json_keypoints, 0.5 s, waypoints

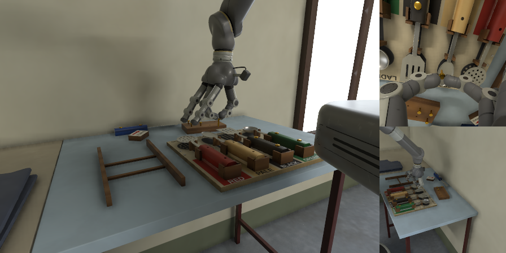R 504 264 95, -3 7 -100, -56 82 8, 5, tips 0 -16 158, 30 117 164, 0 12 160, -30 111 168. Camera -166 371 248, 97 -2 -26, -3 -100 -2
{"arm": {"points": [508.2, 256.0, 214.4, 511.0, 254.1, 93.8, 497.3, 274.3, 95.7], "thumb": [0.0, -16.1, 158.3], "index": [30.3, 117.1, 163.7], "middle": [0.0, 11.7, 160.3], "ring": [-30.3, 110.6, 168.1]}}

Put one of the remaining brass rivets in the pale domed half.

{"arm": {"points": [411.3, 231.9, 211.9, 411.7, 231.4, 91.5, 400.5, 247.9, 93.0], "thumb": [0.0, -13.4, 157.0], "index": [30.3, 117.6, 163.6], "middle": [0.0, 8.1, 158.7], "ring": [-30.3, 110.5, 168.2]}}
